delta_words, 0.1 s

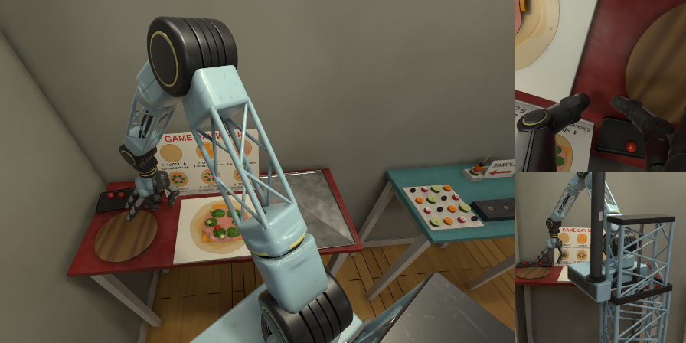R -377 767 582, 0 100 0, -91 0 -41, 31, tips 0 -28 176, 30 125 157, 0 26 178, -30 125 157. Base. Camera 840, 0 71 71, 100 0 0

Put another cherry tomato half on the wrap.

R left 49 up 1 away 18 tipaway 1 cw 1 close 1t500500500i500499500m500500500r500499501 B500500500
